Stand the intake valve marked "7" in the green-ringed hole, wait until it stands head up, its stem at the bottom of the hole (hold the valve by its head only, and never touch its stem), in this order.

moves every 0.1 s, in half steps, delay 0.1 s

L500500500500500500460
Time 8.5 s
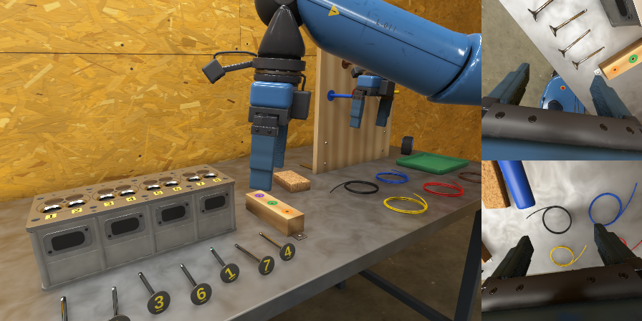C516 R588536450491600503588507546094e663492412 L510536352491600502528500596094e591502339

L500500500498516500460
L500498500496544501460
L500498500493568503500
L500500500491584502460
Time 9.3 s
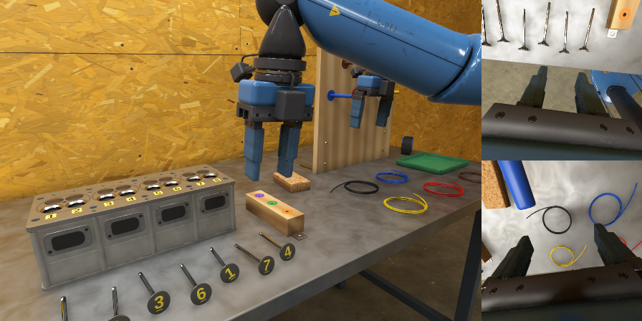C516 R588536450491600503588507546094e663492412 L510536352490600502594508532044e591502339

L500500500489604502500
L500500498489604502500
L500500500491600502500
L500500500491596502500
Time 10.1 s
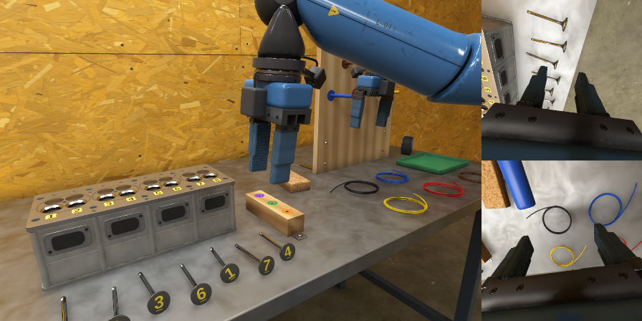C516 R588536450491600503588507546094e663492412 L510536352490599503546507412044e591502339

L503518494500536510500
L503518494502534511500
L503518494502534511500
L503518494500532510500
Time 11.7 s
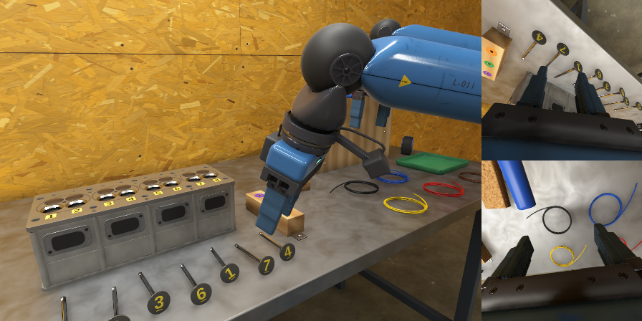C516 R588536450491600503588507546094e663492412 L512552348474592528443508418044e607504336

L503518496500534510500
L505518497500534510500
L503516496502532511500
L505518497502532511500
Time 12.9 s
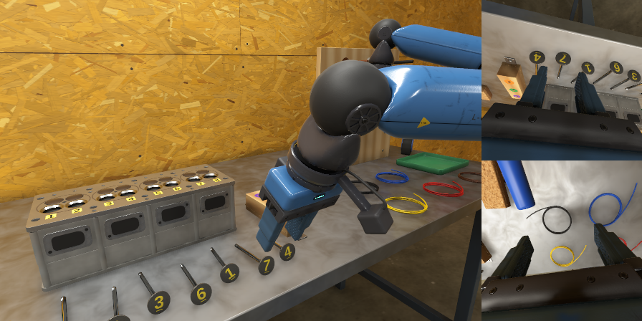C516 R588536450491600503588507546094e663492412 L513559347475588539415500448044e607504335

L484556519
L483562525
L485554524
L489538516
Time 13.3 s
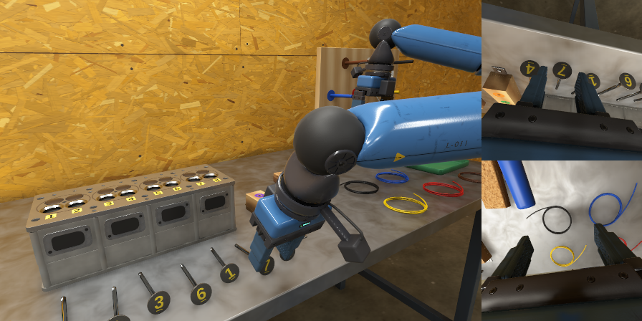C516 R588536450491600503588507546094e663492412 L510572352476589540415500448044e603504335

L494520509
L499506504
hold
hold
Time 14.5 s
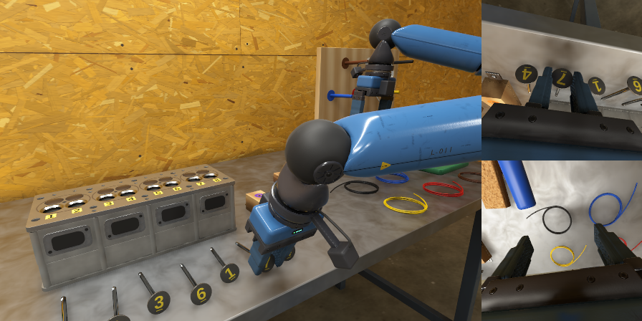C516 R588536450491600503588507546094e663492412 L509573354476590537413497451030e600504335

L502440509474524509500
L504442513474526509500
L505446517474526509500
L504450521474526509500
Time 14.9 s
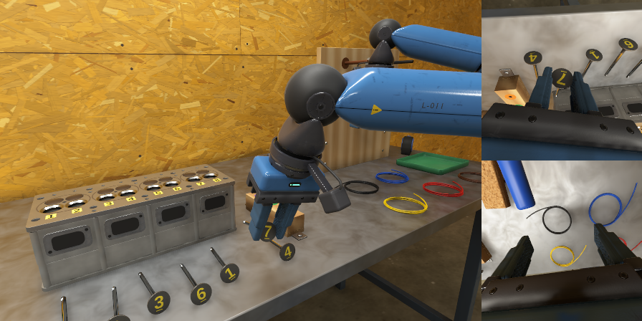C516 R588536450491600503588507546094e663492412 L509560356475594524406483470030e603504336

L504456523474526509500
L503460525474526509500
L505462529474526509500
L504464531474524509500
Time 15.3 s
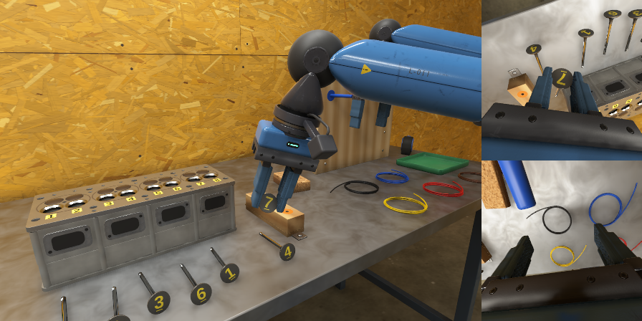C516 R588536450491600503588507546094e663492412 L510551361471595509404472494030e604504337

L504468533476524510500
L506472534476526510500
L506476536474526509500
L507480538474526509500
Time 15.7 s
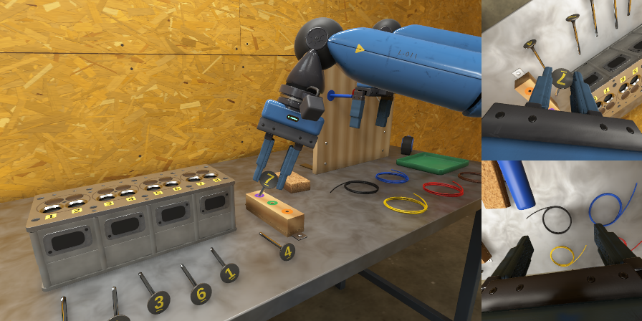C516 R588536450491600503588507546094e663492412 L511544369464593497408466518030e604504338

L507482538474526509500
L505484538473526511500
L505486540474526509500
L505488540476526510500
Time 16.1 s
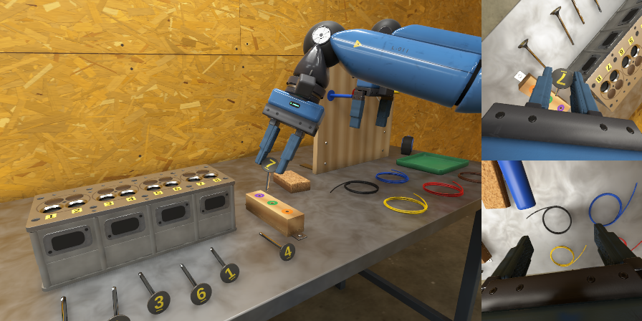C516 R588536450491600503588507546094e663492412 L513540377456588486417465543030e603504340

L505490538476526510500
L507494536474526509500
L506494536474526509500
L506496536474526509500
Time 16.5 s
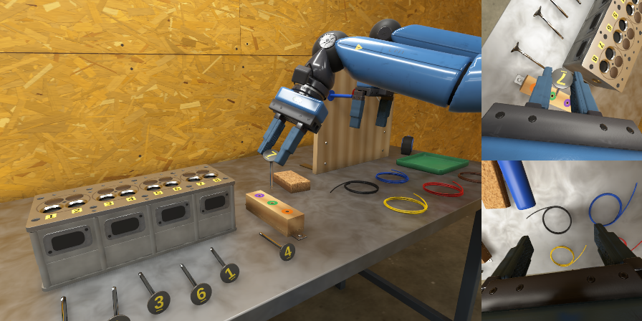C516 R588536450491600503588507546094e663492412 L514538385446581478430471565030e602504343

L506498536473526511500
L504502533473524511500
L504502531476524510500
L505502527476526510500
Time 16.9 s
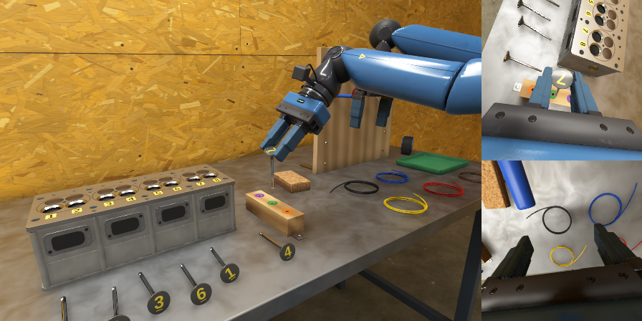C516 R588536450491600503588507546094e663492412 L515538393435571474446481582030e602504345

L503504525474526509500
L502506523474526509500
L502506521474526509500
L504512513480520507500
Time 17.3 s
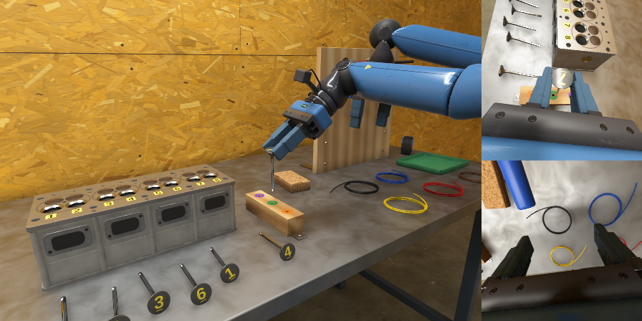C516 R588536450491600503588507546094e663492412 L515539399425561475465496594030e603504347

L501520504
L500518500
L500508498
L500502498500500500500
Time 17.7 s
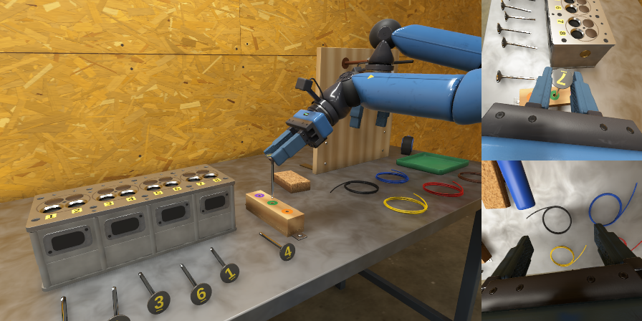C516 R588536450491600503588507546094e663492412 L516543400422558476471501596030e604504346

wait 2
L500500498
L499502496
L499504496
L500506498
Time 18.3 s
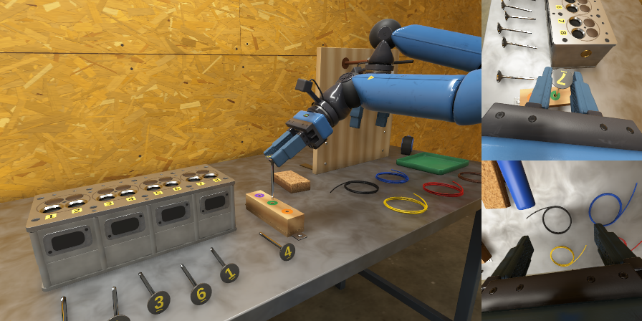C516 R588536450491600503588507546094e663492412 L515543399422558476471501596030e604504346

L500508498
L500510500
L500510500
L500510500
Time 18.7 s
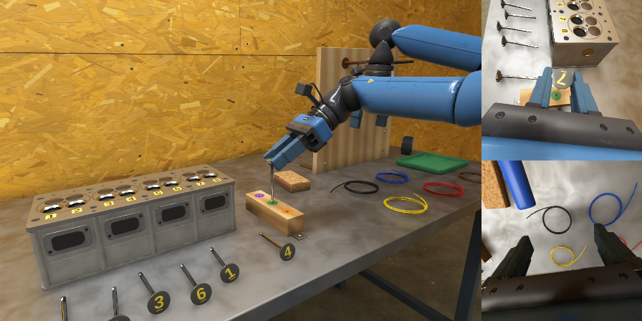C516 R588536450491600503588507546094e663492412 L515545399422558476471501596030e604504346

L502510500
L502510500
L500510500
L500510500
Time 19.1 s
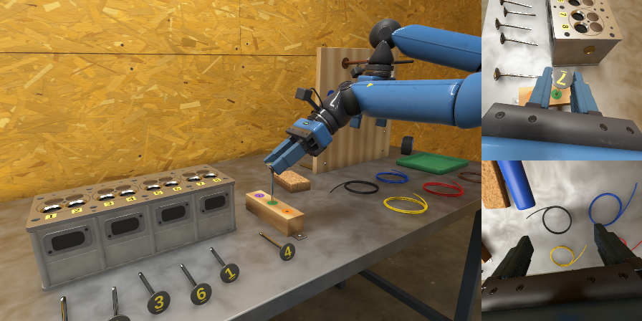C516 R588536450491600503588507546094e663492412 L515548399422558476471501596030e604504346

L500510498
L500512498
L500512500
L500510500
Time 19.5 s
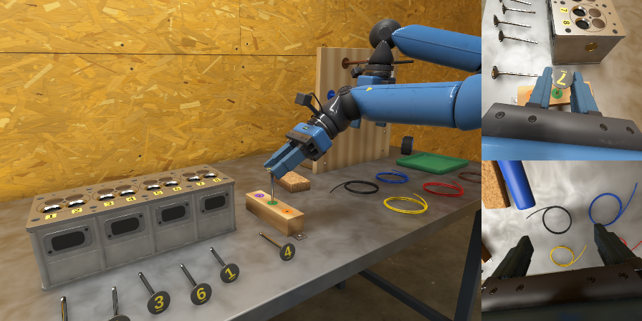C516 R588536450491600503588507546094e663492412 L515550399422558476471501596030e603504346

L500510500
L500510500
L500510500
hold
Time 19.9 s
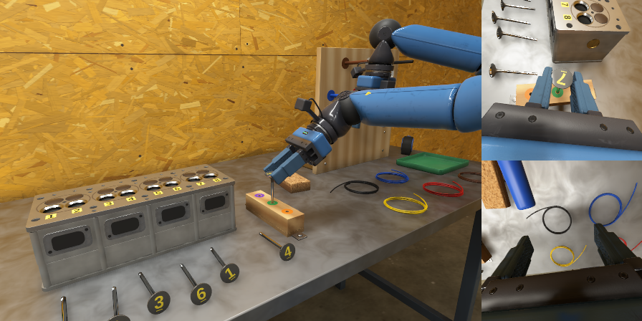C516 R588536450491600503588507546094e663492412 L515553399422558476471501596030e603504347

hold
hold
L498500500500500500500
hold
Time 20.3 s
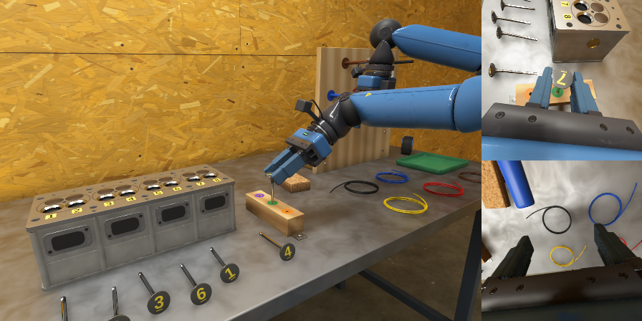C516 R588536450491600503588507546094e663492412 L515553399422558476471501596030e603504347

L500500500
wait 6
L500500500500500500525
hold
hold
hold
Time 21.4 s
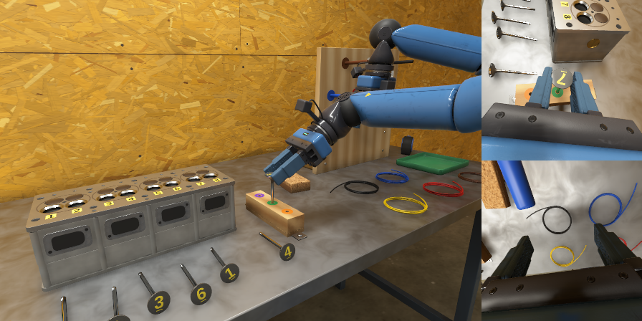C516 R588536450491600503588507546094e663492412 L515553399422557476471501596030e603504347

hold
hold
hold
hold
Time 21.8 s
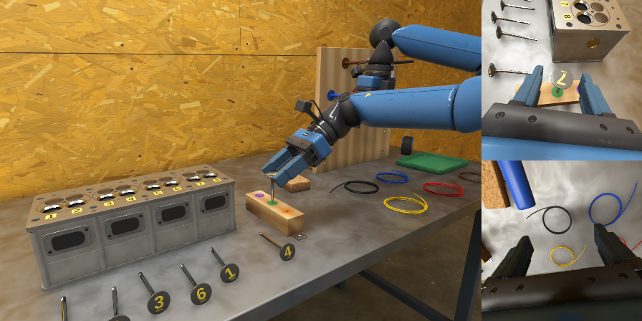C516 R588536450491600503588507546094e663492412 L515553399422557476471501596055e603504347

L508488501500500500538
L519468506
L531446510
L541428512
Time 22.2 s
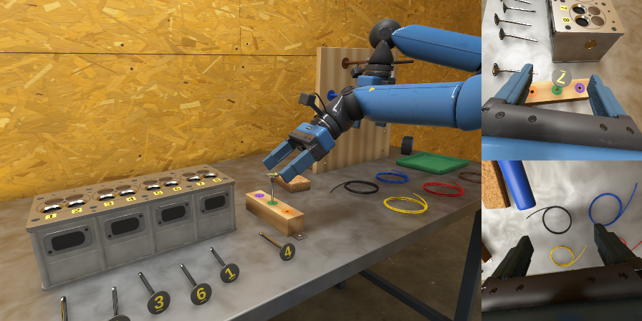C516 R588536450491600503589507546094e663492412 L518548400422558476471501596091e604504346

L541426512
L535436511
L521458506
L508484501
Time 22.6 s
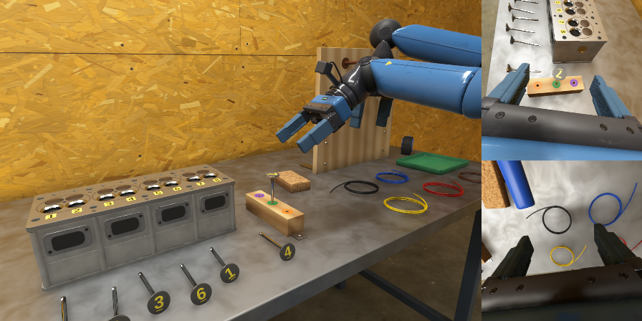C516 R588536450491600503588507546094e663492412 L526534402422558476471500596093e606504344

hold
L500500500
hold
hold
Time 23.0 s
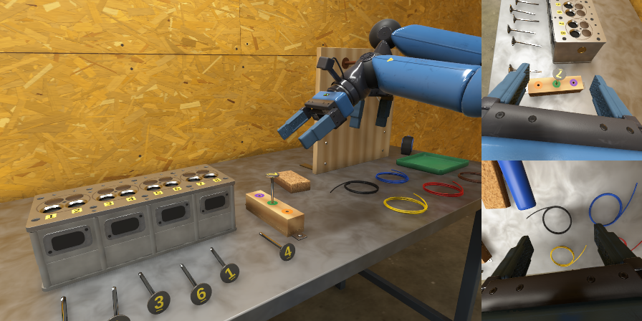C516 R588536450491600503588507546094e663492412 L527533402422558476471501596093e606504344

hold
hold
hold
hold
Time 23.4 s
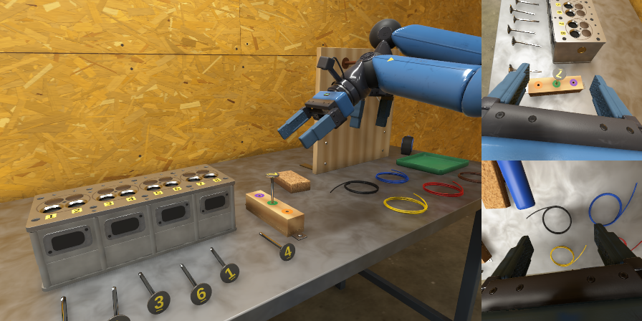C516 R588536450491600503588507546094e663492412 L527533403422557476471501596093e606504344

hold
hold
hold
hold
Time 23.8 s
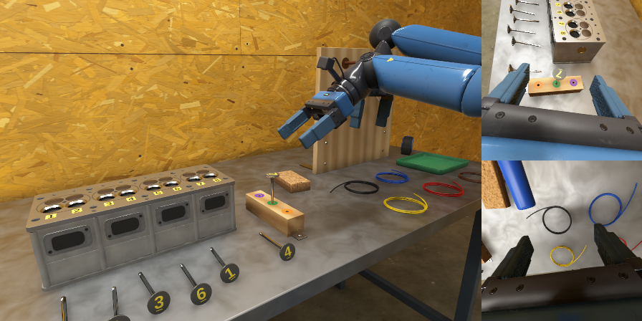C516 R588536450491600503588507546094e663492412 L527533403422557476471501596093e606504344

done
